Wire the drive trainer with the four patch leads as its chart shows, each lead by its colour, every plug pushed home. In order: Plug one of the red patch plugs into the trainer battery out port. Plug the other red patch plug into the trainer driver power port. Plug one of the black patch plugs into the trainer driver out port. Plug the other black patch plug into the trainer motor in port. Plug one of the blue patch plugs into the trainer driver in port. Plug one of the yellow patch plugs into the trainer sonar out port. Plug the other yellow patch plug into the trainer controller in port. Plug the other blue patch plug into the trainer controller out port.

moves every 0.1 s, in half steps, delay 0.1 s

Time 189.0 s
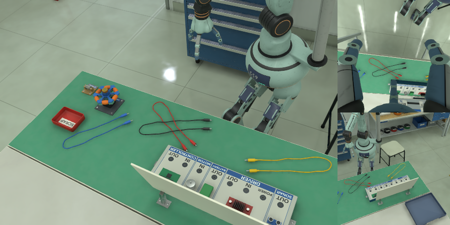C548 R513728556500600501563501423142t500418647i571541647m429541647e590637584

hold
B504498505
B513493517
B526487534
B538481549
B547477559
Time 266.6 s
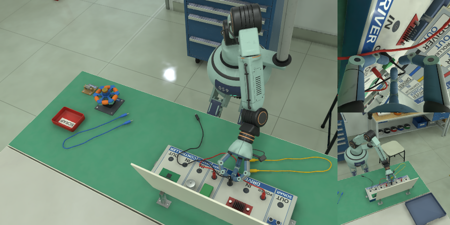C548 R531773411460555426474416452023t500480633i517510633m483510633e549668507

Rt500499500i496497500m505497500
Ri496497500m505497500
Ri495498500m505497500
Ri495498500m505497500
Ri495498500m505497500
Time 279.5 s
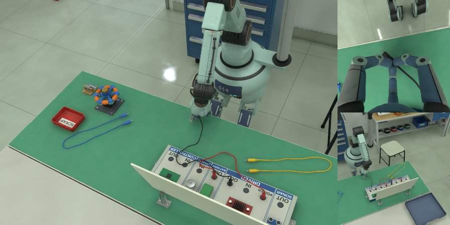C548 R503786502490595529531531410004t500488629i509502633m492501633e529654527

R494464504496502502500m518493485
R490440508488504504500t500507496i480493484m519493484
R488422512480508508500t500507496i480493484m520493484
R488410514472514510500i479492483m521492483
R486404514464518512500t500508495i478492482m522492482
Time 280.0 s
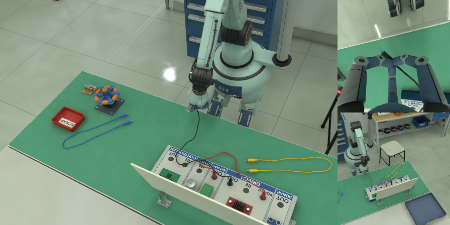C548 R501771504487597518525521406002t500490629i508500633m492500633e533646539

R482404518456522514500t500509495i478492481m523491481
R478406524452528516500t500510494i477491480m523491480
R466422534456534516500t500511493i476491478m524491478
R450442546460542516500t500511492i475490477m525490477
R442464540464542514500t500512491i474490476m526490476
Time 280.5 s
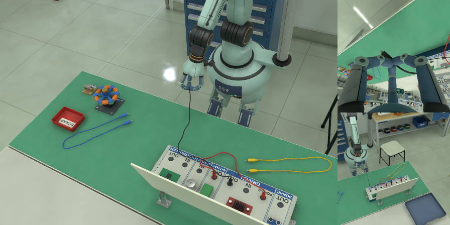C548 R494748510473595483499482402001t500490630i508500634m492500634e552636572

R444486522468538510500i474490475m526489475
R472498478470522508500t500513490i473489474m527489474
R514502430470502506500i473489473m527489473
R542502406470492502500t500514489i472489472m528489472
R550502400470490500500i472489471m528488471
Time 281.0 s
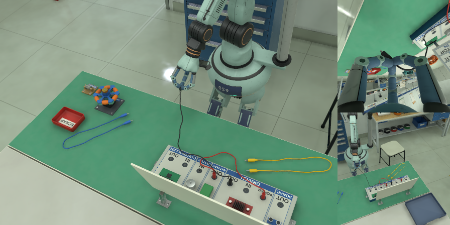C548 R488744504462584461482452414001t500490630i508500635m492500635e558636576

R562502378466488498500t500515488i471488470m529488470
R576502352460488496500i471488469m529488469
R570502350460492494500
R550500370466496494500
R526500384470502496500
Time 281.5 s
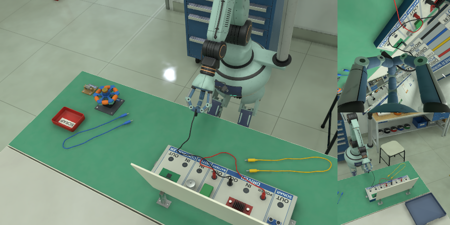C548 R503745469468568434485428432001t500491630i508500635m492500635e546637566

R506502384472506498500
R490508388472510502500
R482514388474512504500
R480534398480512502500
R482560412488512500500
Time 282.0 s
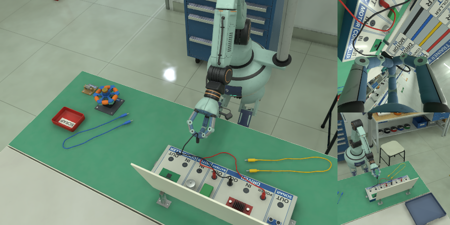C548 R502746438461550423480414454001t500491630i508500635m492500635e539644541

R496578438496508500500
R510586464502502500500
R518576484506500498500
R520560496506498498500
R514536500
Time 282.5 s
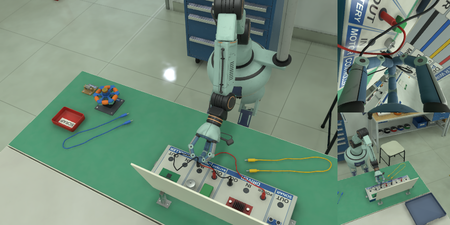C548 R502765427458551425477414455001t500491630i508500635m492500635e535659519

hold
hold
hold
hold
hold
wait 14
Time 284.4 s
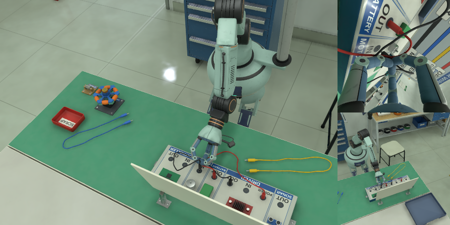C548 R503769427459551425477414454001t500491630i508500635m492500635e535661516

hold
hold
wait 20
R500506502502500496500
R500512504502500490500
R496512502
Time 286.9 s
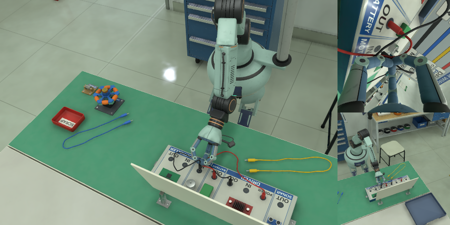C548 R503769427459552425476415454001t500490630i508500635m492500635e535661516

R494510498
R494508496
R494506496
R496506498
R500506500
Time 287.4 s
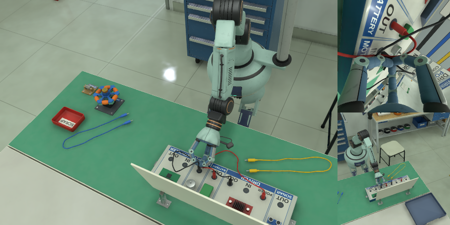C548 R502771427461554425474416453001t500491630i508500635m492500635e534662515

R500508500t500515488
R500510500m530487469
Rt500515488
Ri470487469
hold
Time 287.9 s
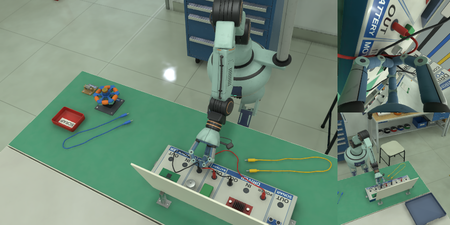C548 R502772427461553425474415454000t500491631i508500635m492500635e534663515

hold
Rt500515487
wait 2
R500512500504500498500
R500520500506500496500
R500524500506500496500
R500526502508500496500m530486468
R500526502508500496500i470486468
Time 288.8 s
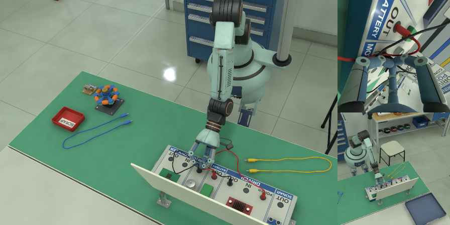C548 R502774427462556427472417451000t500492630i508501635m492501635e534663514

R500532500508500496500
R500538500508500496500t500514488
R500544500510500496500
hold
hold
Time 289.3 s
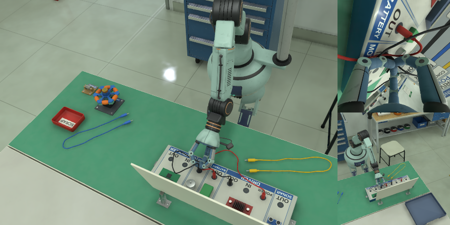C548 R502775427463559429471420448000t500495630i508504635m492505635e533663514

hold
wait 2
R500520498496500502500t500509491i472484473m528484473
R500502500490500506500t500500497i485492486m514491486
R500498500492500506500t500489502i503502495m497502495
R500498500t500486504i509507498m490507498
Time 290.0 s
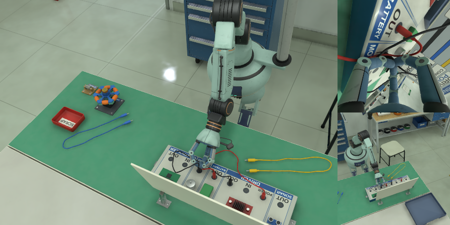C548 R502774427461556427472417452000t500493630i508503635m492503635e534663514

R500498500t500486504i511510499m489510499
R500500502t500487503i509507501m491507501
R502498502t500489502i504503501m496503501
R502496504t500490501
R506496510i499499500m501499500
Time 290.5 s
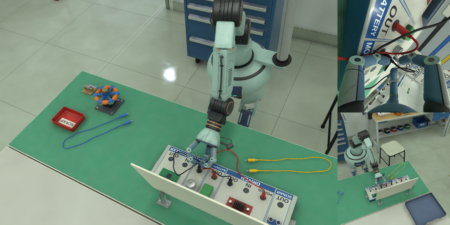C548 R502773427461554426473416453025t500481632i518511632m482511632e534663515

R508494516t500494502m501499500
R512492522t500496502
R516488526t500498502
R518482530t500500501
R516480530t500503500
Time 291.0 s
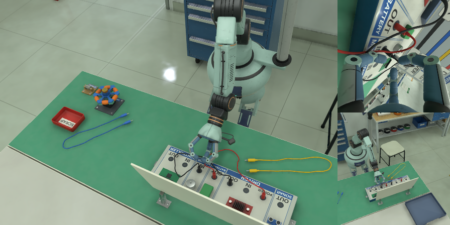C548 R504770431461554426473416453028t500474634i517510633m483510633e535659518

R508486518t500505499
Rt500505499
R500500500
hold
hold
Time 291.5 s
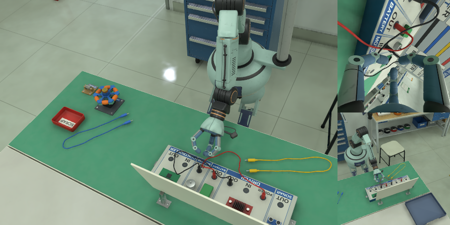C548 R507767436461554426473416453025t500479633i517510632m483510633e537656521

R488500508
R472500520500502500500
R454498534504508498500
R440498544508512494500
R428498554514516486500
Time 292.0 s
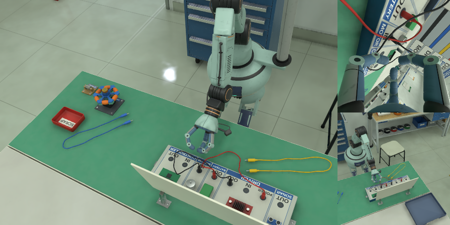C548 R499767441459556428471417452024t500480633i517510632m483510633e535655524

R416498560520518480500
R410496562524518474500
R410498564528518468500
R408496566530520464500
R404496570532520462500
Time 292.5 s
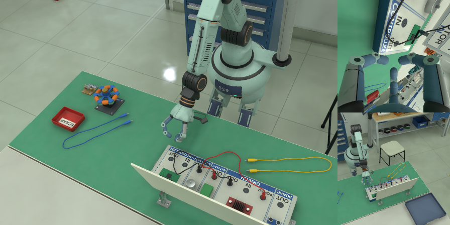C548 R476767458464578449445438443024t500480633i517510632m483510633e528650534

R404498570532518462500
R406500568530518462500
R414498562528516464500
R422498556526514468500
R428500552524512472500
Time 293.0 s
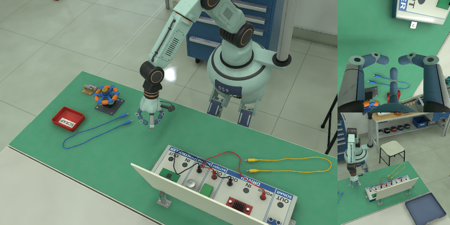C548 R451766477489597478421478442024t500480633i517510632m483510633e515655536

R432500548524512474500
R438502544522510476500
R442506542520508478500
R446514538518508480500
R450522536518508480500
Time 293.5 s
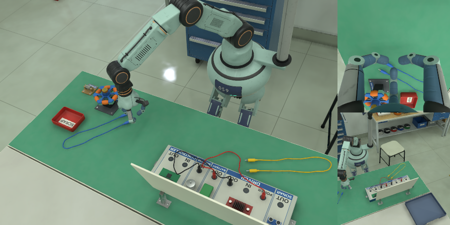C548 R434766490510599499414508449024t500480633i517510632m483510633e497669533

R454532532518508482500
R454542530516506484500
R458550528512506486500
R462558528508506490500
R470556522506504494500
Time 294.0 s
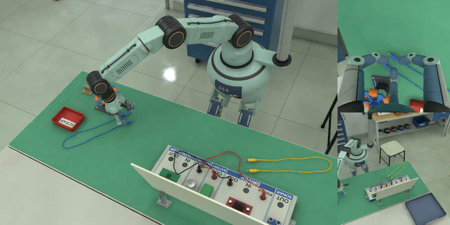C548 R422777499526596512414529458024t500480633i517510632m483510633e481692531

R478546516
R486530510500502500500
hold
hold
hold
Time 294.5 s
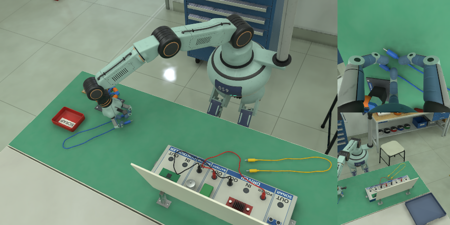C548 R418785502528595513414531460024t500480633i517510632m483510633e475704532

hold
R504512498
R508522496
R508526496
R504524498
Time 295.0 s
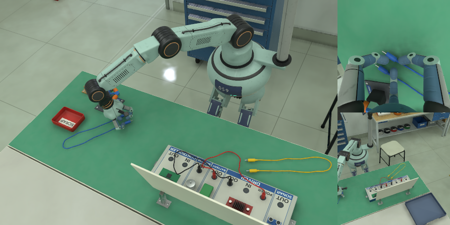C548 R419788502528595513414531460024t500480633i517510632m483510633e475704532

R502522500
R500518500
hold
hold
hold
Rt500501502
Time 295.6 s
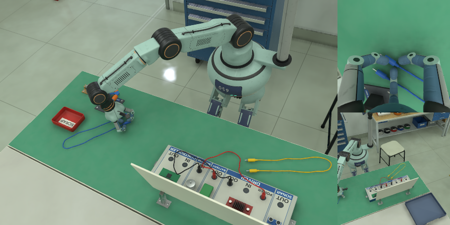C548 R419791502528595513414531460024t500480631i517510632m483510633e475706532

hold
Rt500501503
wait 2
R498514500t500503502i496498500m504498500
R498516500t500503501
Ri496498500m504497500
Ri496497500m504497500
Ri496497500m504497500
Rt500498502i496497500m505498500
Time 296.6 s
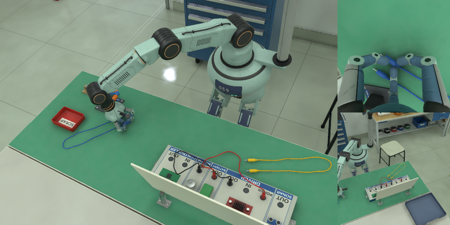C548 R419791502528595513414531460017t500481631i513508633m487507633e475706532

Ri495498500m501500500
Ri495498500
R502504500i498499500
R502494500t500499503i498499498m504498498
R502484500t500501501i495497495m507496495
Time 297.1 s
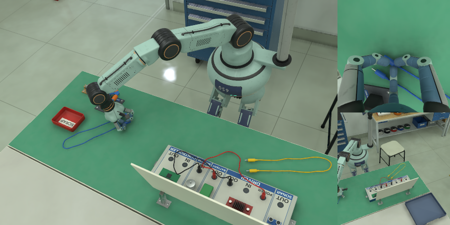C548 R419792502528595513414531460012t500481629i508505633m488506633e475706532

R500476500t500503499m508496495
R500472500t500505498i493496495m509496495
R500474500i492497495
R500482500t500503499
Rt500502500i491497495m509497495
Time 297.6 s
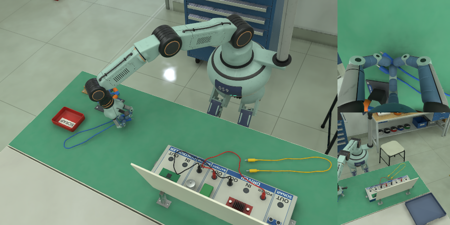C548 R419786502528595513414531460007t500484630i509502632m491503632e476702532

hold
hold
Rt500502500i490497494
Rm510497494
hold
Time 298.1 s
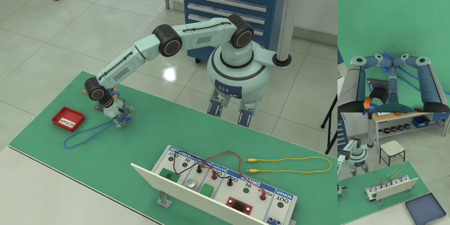C548 R419785502528595513414531460005t500487629i508502633m491502633e476702532

Rt500501501
R500498500t500502500i487496492m513496492
R504480496t500506497i482494486m517494487
R510456492500500502500t500506497m518493486
R518430490496500504500t500507496i480493484m519493485
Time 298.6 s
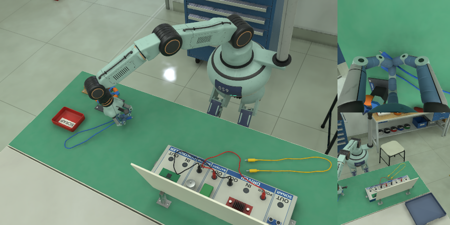C548 R420782501528595513414531460002t500489629i508500633m492501633e476701532

R524412488492498506500t500507496m520493484
R528400486486496512500t500508496i479493483m521492483
R532396482480496514500t500508495i478492481m521492482
R546408474476494514500t500509494i477492480m522492481
R560424466474494516500t500510494m523491480
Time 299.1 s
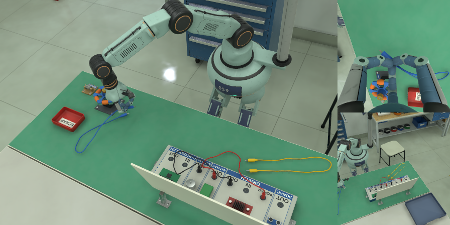C548 R427757497518598501412516455002t500490630i508500634m492500634e488677535

R572446458474492514500t500510493i476491478m524491479
R580468454474490512500t500511493i475490478m524490478
R586484450474490514500t500511492i474490476m525490477
R592492448474490514500t500512491i473490475m525490476
R598496444474490514500t500513491i473489474m526489475
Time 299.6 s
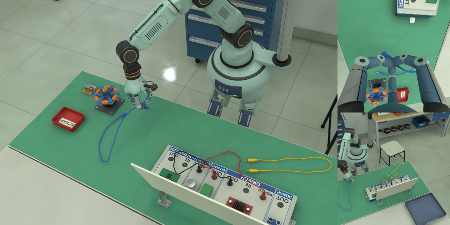C548 R448747484505597477416492446001t500491630i508500635m492500634e510655541

R600500442476490514500t500513490i472489473m527489474
R598500444478490516500t500514490i472489472m527489473
R600500442478488518500t500514488i471488470m528488471
R602500442478488518500t500515488m529488470
R600502442480488518500i470488469
